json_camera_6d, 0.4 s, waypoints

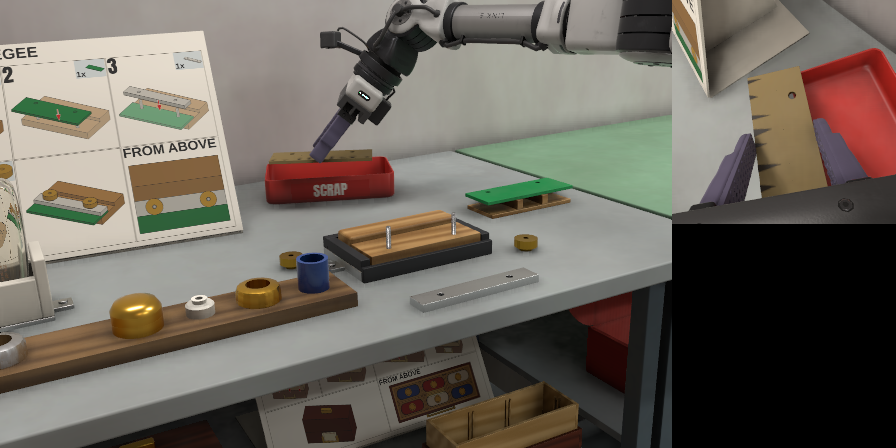R -22 -112 1117, -59 76 28, 5 -31 95, 54. Base. Camera 1128, -5 -95 -31
{"arm": {"position": [-0.022, -0.112, 1.117], "rotation": [-0.804, -0.576, -0.149, 0.047, -0.311, 0.949], "gripper": 0.054}, "base": [0.000, 0.000, 0.000]}

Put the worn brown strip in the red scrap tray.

{"arm": {"position": [-0.022, -0.112, 1.117], "rotation": [-0.804, -0.576, -0.149, 0.047, -0.311, 0.949], "gripper": 0.042}, "base": [0.051, -0.013, 0.000]}
